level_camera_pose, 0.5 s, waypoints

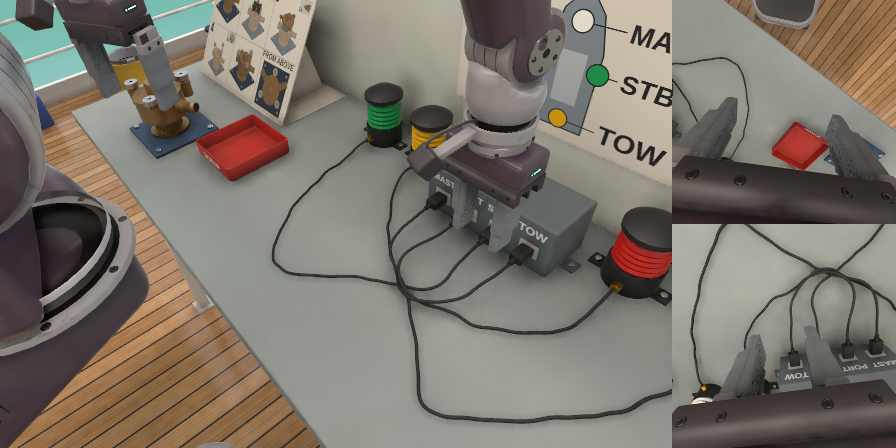R 133 402 394, -1 100 -1, -62 0 78, 43. L -286 271 554, 0 100 0, -89 0 46, 94. Base. Camera 1459, -7 69 72, 100 10 0
R533601348499600499438500578043 L429568389500600500411500546094 B500500500

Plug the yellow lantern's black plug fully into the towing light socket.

done
